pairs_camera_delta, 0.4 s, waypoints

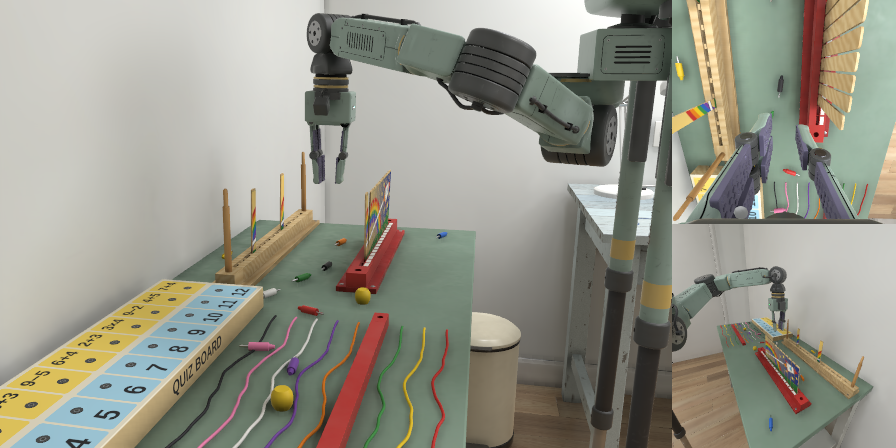R -12 -94 1203, -2 97 24, 98 7 -20, 25. Base. Camera 1145, 0 -97 -23

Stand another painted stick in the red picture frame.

position x=-142 y=+2 z=+26 rotation rx=+0.0 ry=+0.3 rz=-1.0
